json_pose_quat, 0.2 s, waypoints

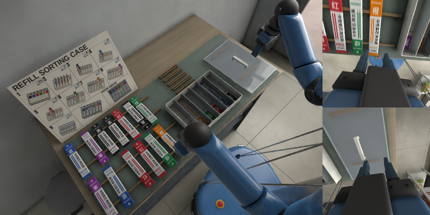R 376 -402 108, 10 -1 -99, -15 -99 0, 44. L 362 179 75, 17 -5 -98, -23 -97 1, 44. Base. Camera 246 395 830, 35 -34 -87, -76 -65 -5
{"right": {"position": [0.376, -0.402, 0.108], "rotation": [0.003, 0.996, -0.077, 0.051], "gripper": 0.044}, "left": {"position": [0.362, 0.179, 0.075], "rotation": [0.014, 0.989, -0.114, 0.088], "gripper": 0.044}, "base": [0.000, 0.000, 0.000]}

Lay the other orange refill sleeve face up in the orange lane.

{"right": {"rotation": [0.003, 0.996, -0.078, 0.051]}, "left": {"position": [0.362, 0.188, 0.075], "rotation": [0.005, 0.994, -0.068, 0.089]}}
